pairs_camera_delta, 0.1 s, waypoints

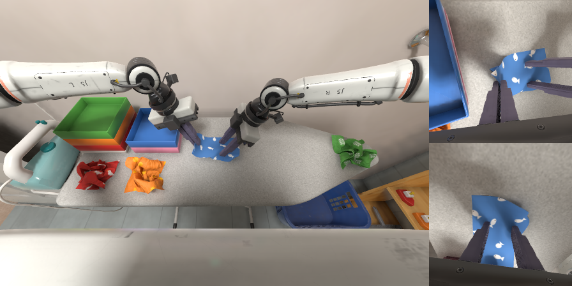R 33 16 535, -44 52 74, 1 82 -57, 44. L -66 -6 508, 34 54 77, 94 -19 -28, 3. Base. Head 0 55. Camera 1345, 0 -57 -82

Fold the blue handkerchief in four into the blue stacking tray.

R: position x=+0 y=+3 z=+0 rotation rx=+0.1 ry=+0.0 rz=+0.1 grip=+13 | L: position x=+1 y=-1 z=+0 rotation rx=+0.0 ry=-0.2 rz=+0.2 grip=-3 | base forward=+0 left=+0 turn_left=+0.0 | head pan=-0.1 tilt=-0.1
